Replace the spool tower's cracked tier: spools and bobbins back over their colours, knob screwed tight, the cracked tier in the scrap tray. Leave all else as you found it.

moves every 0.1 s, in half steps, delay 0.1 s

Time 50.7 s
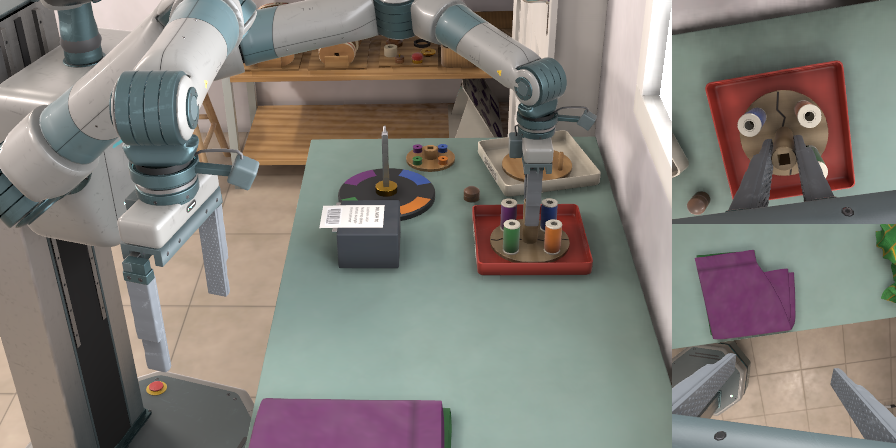C532 R451670467500600500465500406128e451609552 L574744635500600500493500400027e517663697

hold
hold
hold
L496482499e498488494
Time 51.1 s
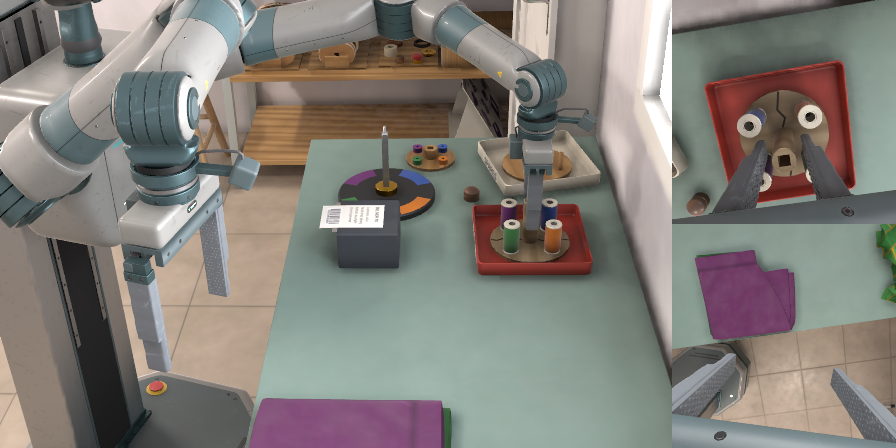C532 R451670467500600500465500406128e451609552 L574745635500600500493500400046e517663697

L496460499
L499432503
L499412509500504500500
L503416526500514500500
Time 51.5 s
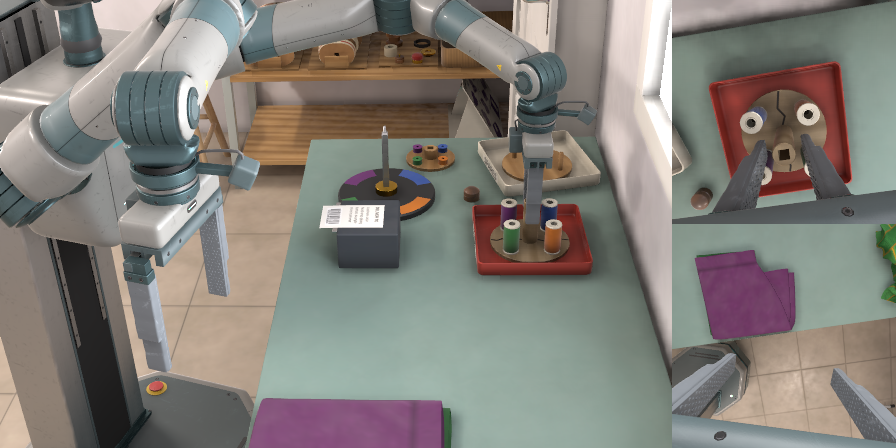C532 R451670467500600500465500406128e451609552 L574740635500600500493500400046e517660697

L508440550500528500500
L511468572500538500500
L516488586500544500500
L517496589500548500500
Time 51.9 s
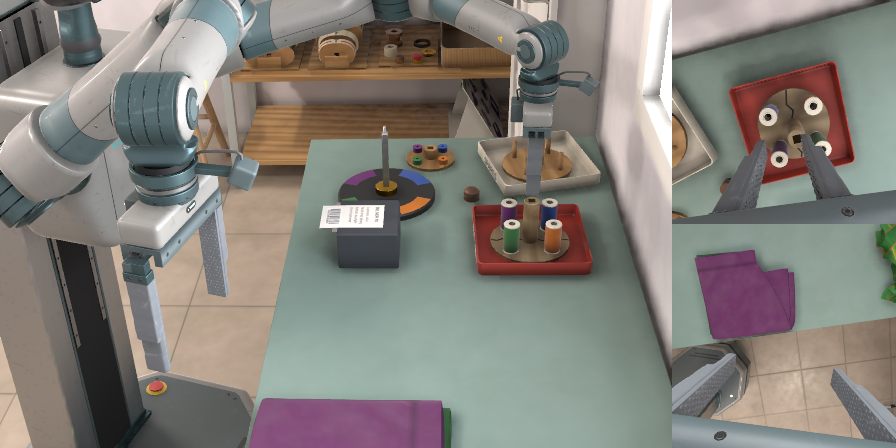C532 R451670467500600500465500406128e451609552 L575729641500600500481500402046e515656702

L518500591500550500500
L516500590500550500500
L516500590500548500500
L516500590500548500500
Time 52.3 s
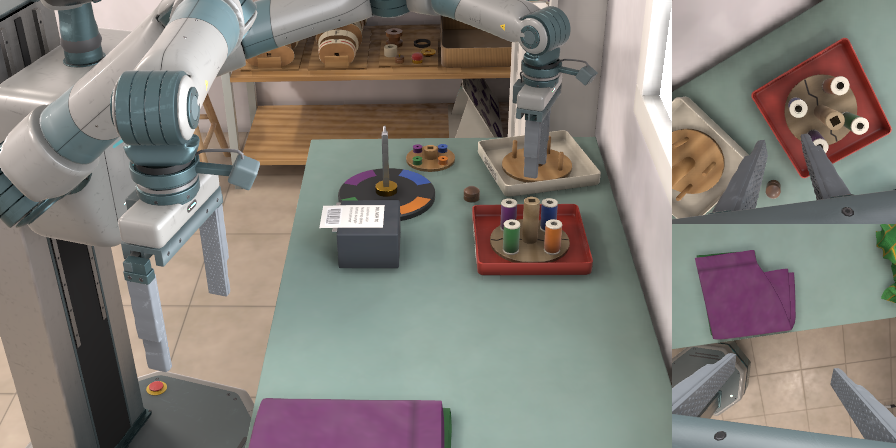C532 R451670468500600500465500406128e451609552 L578729656500600500455500411046e513657711

L516500592500548500500
L516502592500548500500e488508536
L516502590502550499500
L517500589502550499500
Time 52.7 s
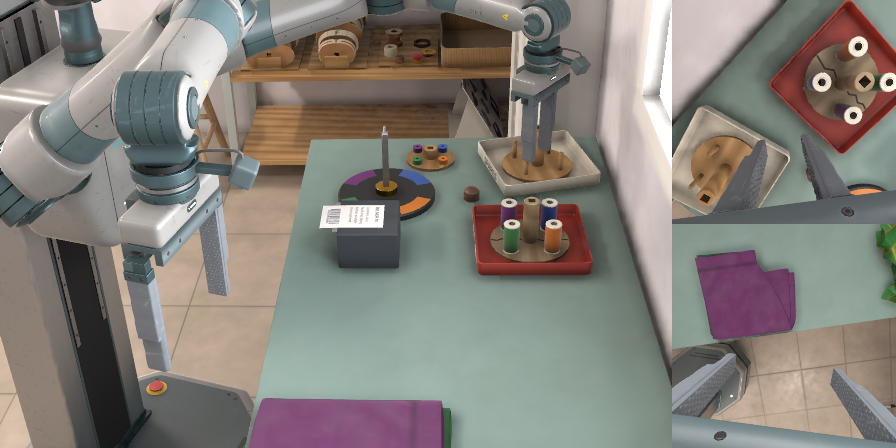C532 R451670468500600500465500406128e451609552 L581730670500600499433499426046e511659719

L517498589502550499500
L517498589500548500500
L516500590500548500500
L516500590500548500500
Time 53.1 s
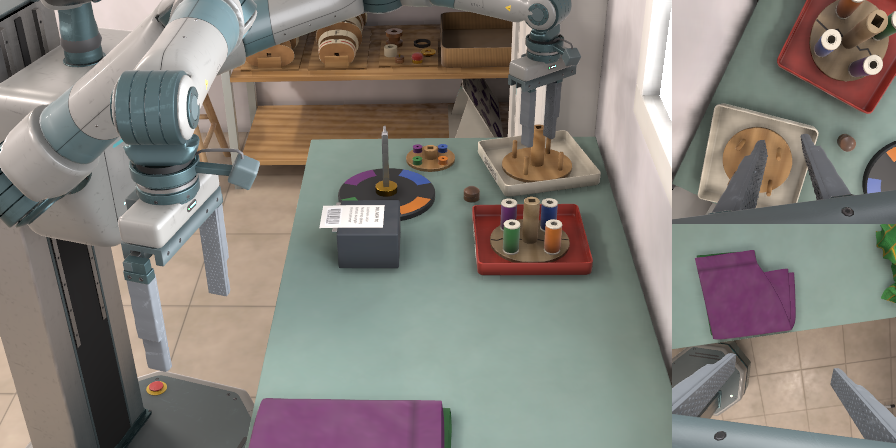C532 R451670468500600500465500406128e451609552 L584730685500600500415500448046e509660725

L516500590500550500500
L515500582501546497500
L512498568501538497500
L506498547501526497500
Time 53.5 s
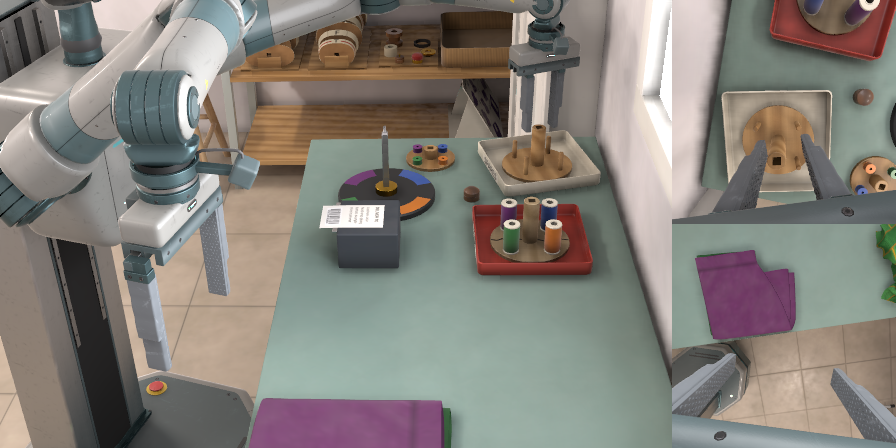C532 R451670468500600500465500406128e451609552 L587731700499600499404499473046e507663729

L503496526500514500500
L500498511
hold
hold
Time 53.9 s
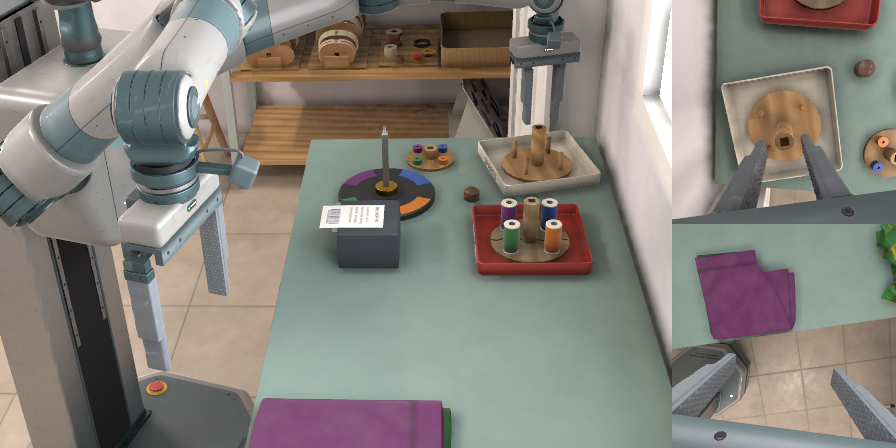C532 R451670468500600500465500406128e451609552 L589731706500600499401500484046e506663730

hold
L496518499502498499500
L495540498502496499500
L495558498
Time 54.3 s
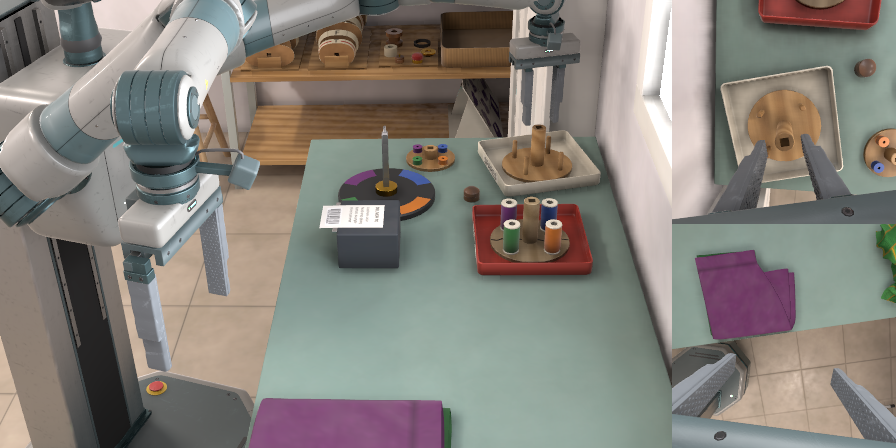C532 R451670468500600500465500406128e451609552 L588732706500600500401500484046e506664730

L497560499
L497552499
L497538499
L496522499
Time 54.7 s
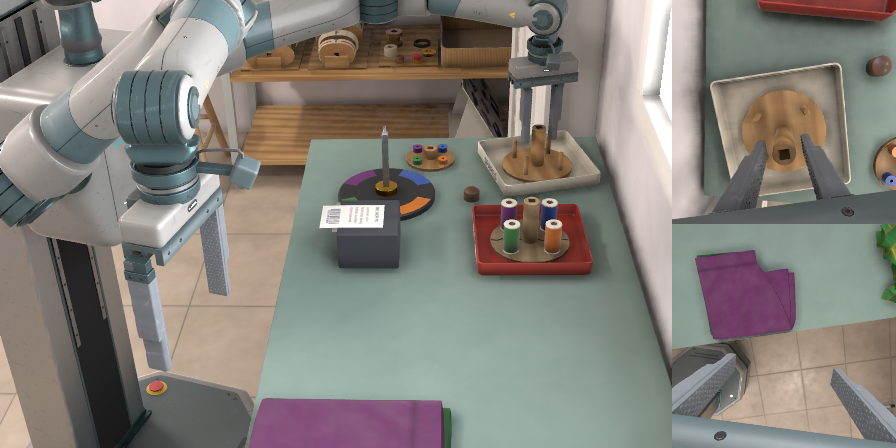C532 R451670468500600500465500406128e451609552 L588741706500600500402500482046e507668731

hold
hold
L497498499500500500460
L497496499500500500460
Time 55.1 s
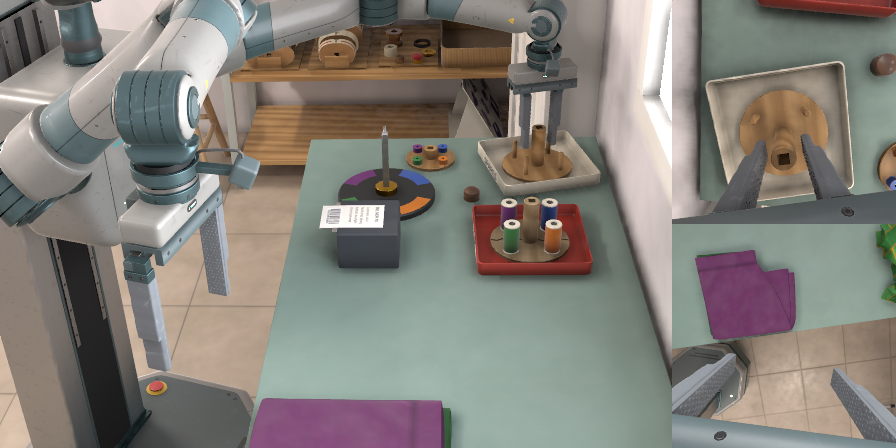C532 R451670468500600500465500406128e451609552 L588744706500600500402500482045e507669731

L497496499500500500468
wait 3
L497478499
L497456497
L490428495e497462497
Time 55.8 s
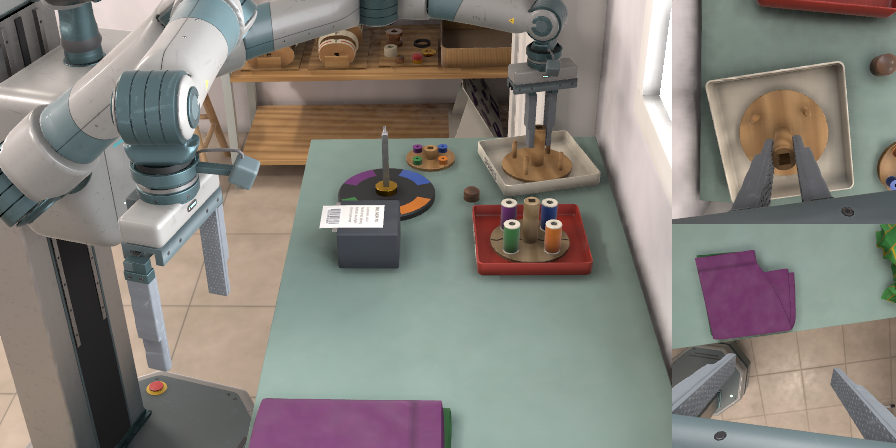C532 R451670468500600500465500406128e451609552 L588744706500600500402500482024e507669731

L478410493e488458509
L450410486500504500500e474458533
L424416479500506500500e461462552
L399426473500510500500
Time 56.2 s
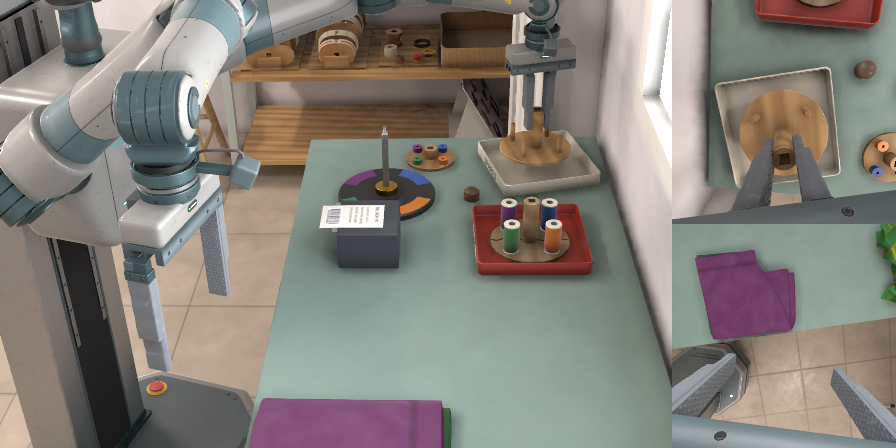C532 R451670468500600500465500406128e451609552 L587734705500600500402500482024e505663734

L384426468500510500500
L376428464499510503500
L374426463499510503500
L374426463499512503500
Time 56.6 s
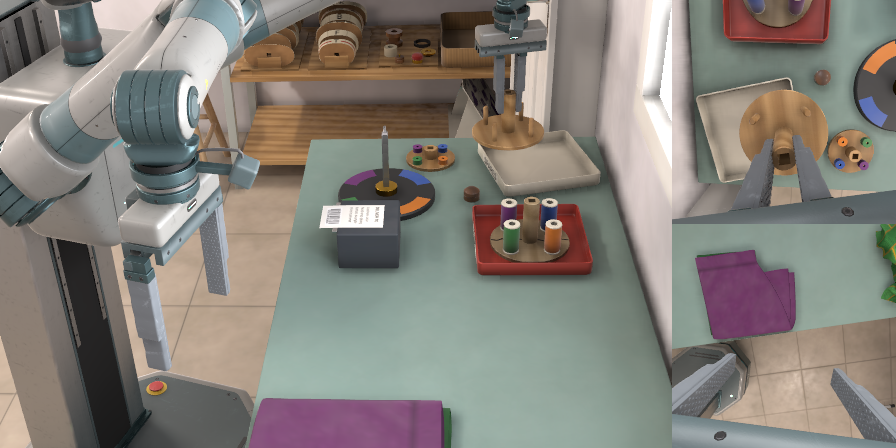C532 R451670468500600500465500406128e451609552 L569720700501600501401501488024e496658745

L372426463499512503500
L370430464501512502500e464480534
L369434462501512502500e466480529
L367444461501512502500e469484526
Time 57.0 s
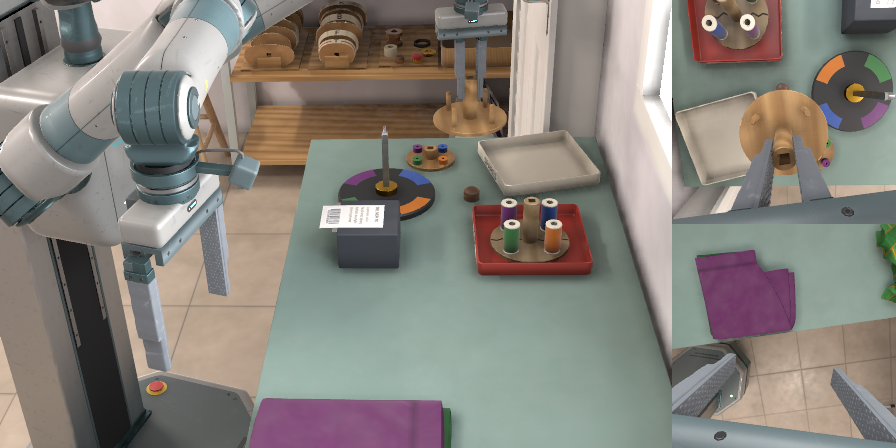C532 R451670468500600500465500406128e451609552 L549709695501600500400501494024e488656753

L362456460499512503500e472488523
L358470460499512503500
L360484459499512503500
L376494464499510503500
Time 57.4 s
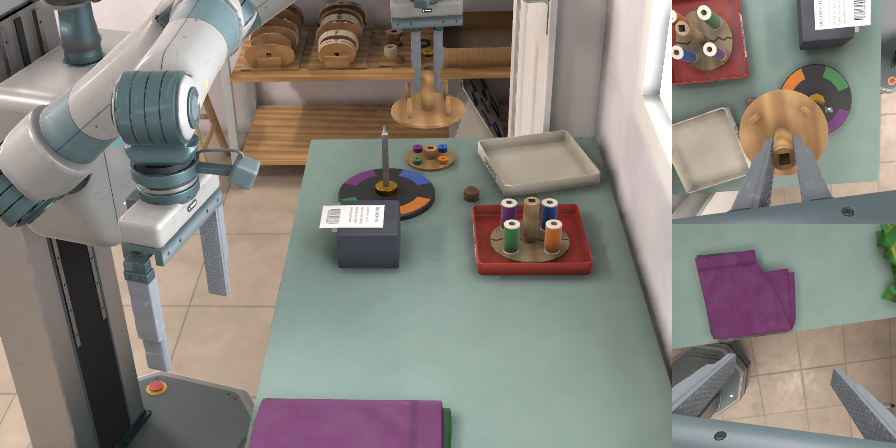C532 R451670468500600500465500406128e451609552 L528701688501600500400501501024e483653758

L401500472499508503500
L436502483
L466500489
L487498494501502502500
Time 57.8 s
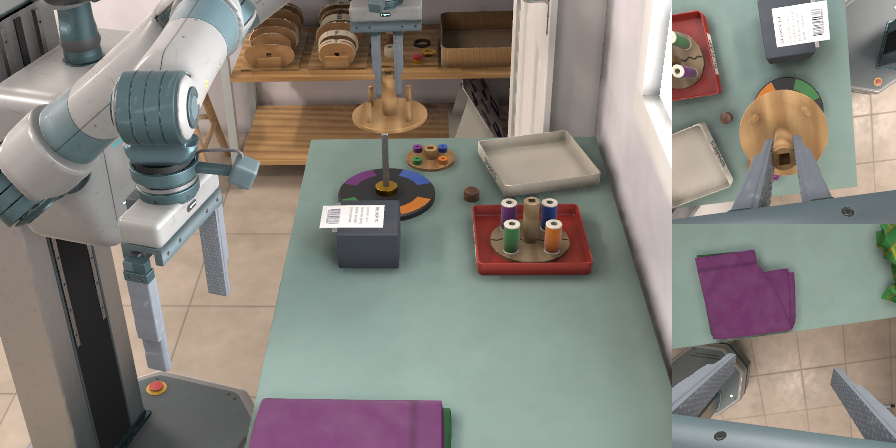C532 R451670468500600500465500406128e451609552 L512701684501600500400501506024e480654760

hold
hold
hold
L496512499
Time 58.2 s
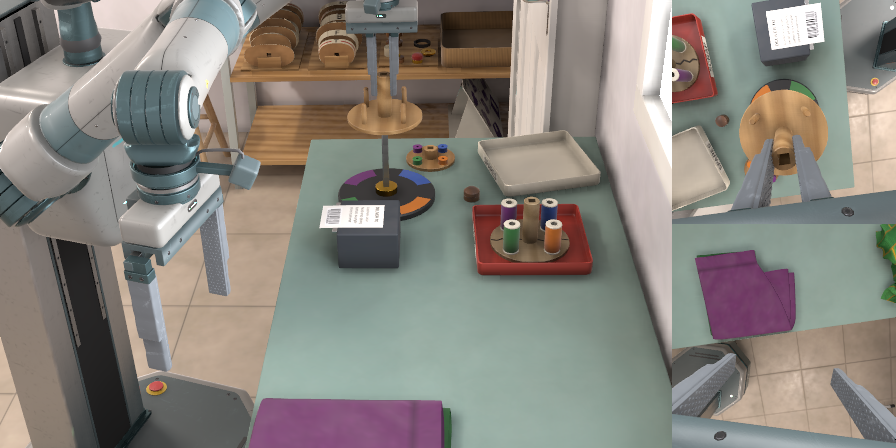C532 R451670468500600500465500406128e451609552 L510701683500600500400500507024e481653760

L496528501
L496542501
L496546501
L497548499
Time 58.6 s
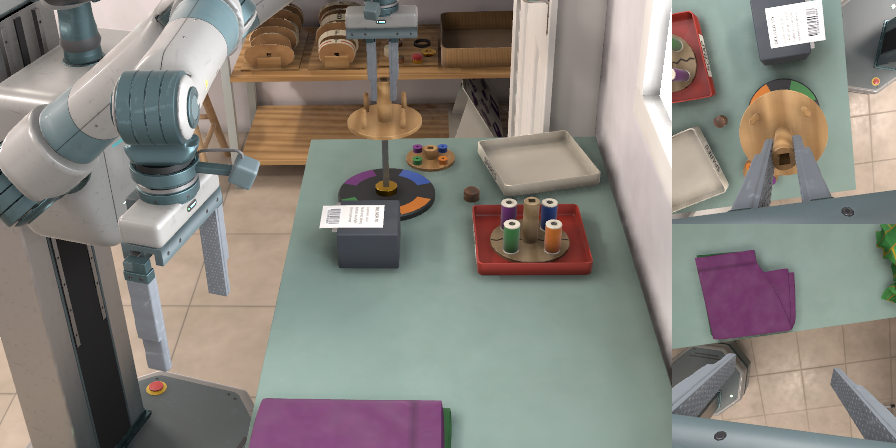C532 R451670468500600500465500406128e451609552 L509705683500600500400500507024e480655761

L497552499e499516504
L497566499e498520507
L497582499e500528506
L497592499e501532508
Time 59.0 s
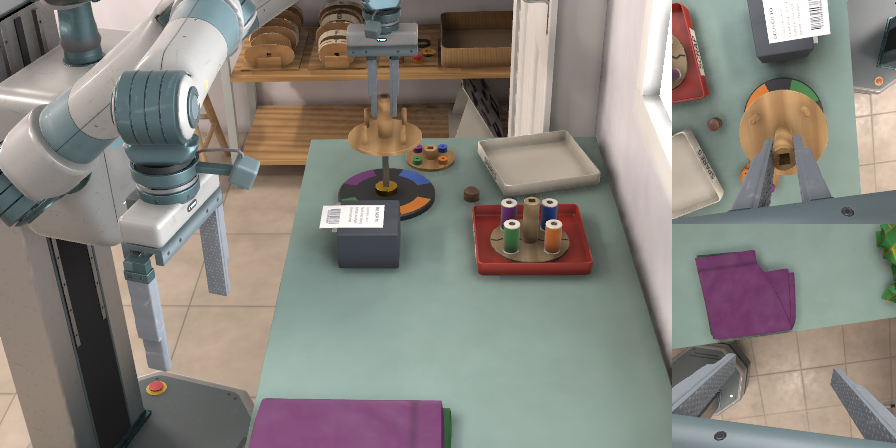C532 R451670468500600500465500406128e451609552 L509714683500600500400500507024e480658762

L497594499e505534502
L497590499e503528503
L497582499
L497564499
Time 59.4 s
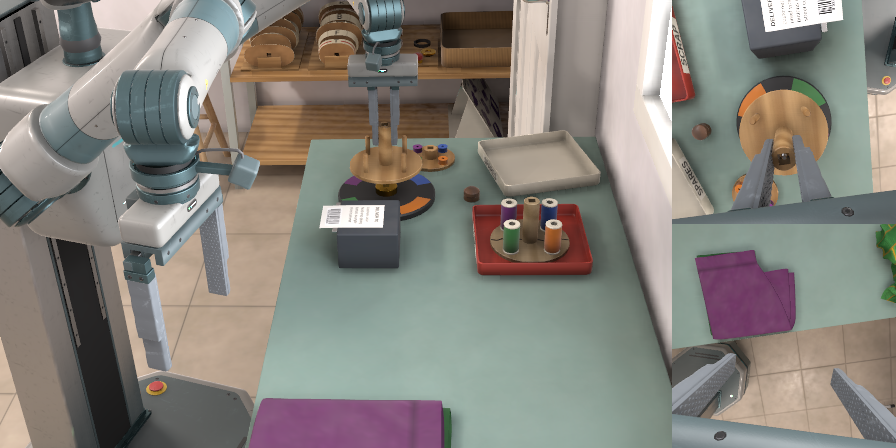C532 R451670468500600500465500406128e451609552 L509730683500600500400500507024e480664763

L497542499
L496522499
L497508499
hold
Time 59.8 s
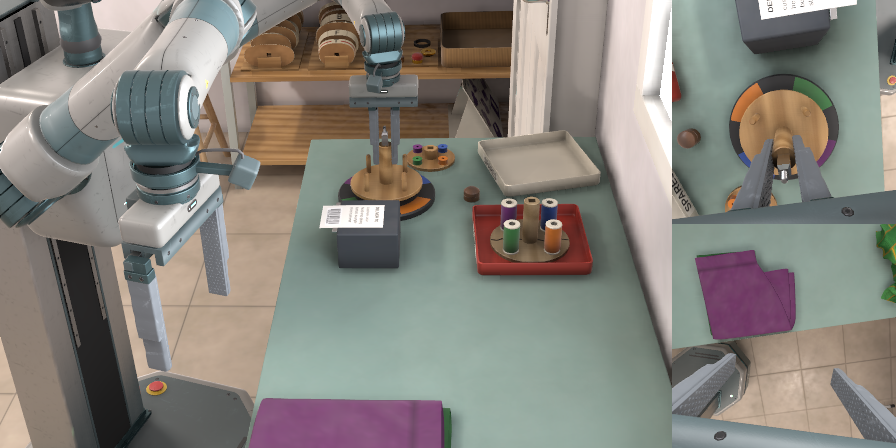C532 R451670468500600500465500406128e451609552 L509739683500600500400500507024e481666763

hold
hold
L497500499500500500522
hold
